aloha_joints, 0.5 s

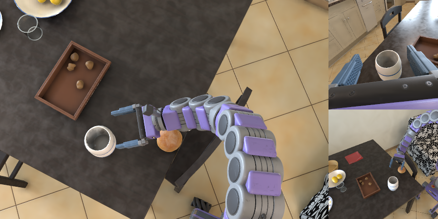R joints 30 21 21 21 61 22 32, 600 -244 100, 79 54 -30, 57 -82 0, 94. Torso joints 109. Camera 363 -84 1358, 11 -21 -97, -91 -42 -1
[0.526, 0.363, 0.367, 0.375, 1.062, 0.379, 0.558, 1.00, 0.109]

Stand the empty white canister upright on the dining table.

[0.581, 0.342, 0.340, 0.385, 1.012, 0.359, 0.611, 1.00, 0.109]
